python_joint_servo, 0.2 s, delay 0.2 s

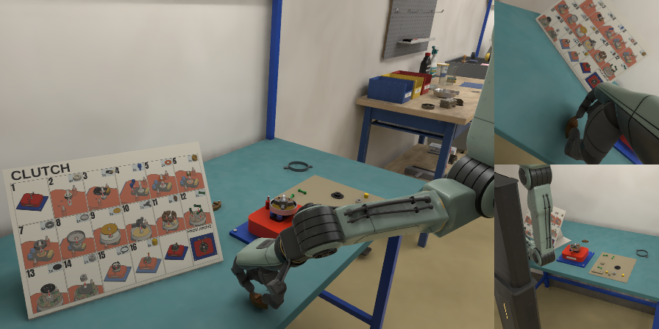R joints -81 -5 95 -38 -79 63, 260 369 22, 7 -13 -99, 94 33 3, 13, tips 23 33 129, 23 77 131, 8 52 77, -13 50 70. Torso joints 841. Base. Camera -276 692 587, 81 -43 -39, -46 -89 3
arm.servo_j([-1.418, -0.083, 1.652, -0.666, -1.382, 1.101])
arm.gripper.move(0.013)
arm.move_thumb(0.023, 0.033, 0.129)
arm.move_index(0.023, 0.077, 0.131)
arm.move_middle(0.008, 0.052, 0.077)
arm.move_ring(-0.013, 0.050, 0.070)
torso.move(0.841)
base.move(0.000, 0.000, 0.000)

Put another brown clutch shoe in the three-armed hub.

arm.servo_j([-1.361, -0.105, 1.799, -0.653, -1.471, 1.014])
arm.gripper.move(0.000)
arm.move_thumb(0.023, 0.042, 0.126)
arm.move_index(0.025, 0.067, 0.126)
arm.move_middle(0.008, 0.053, 0.076)
arm.move_ring(-0.013, 0.050, 0.068)
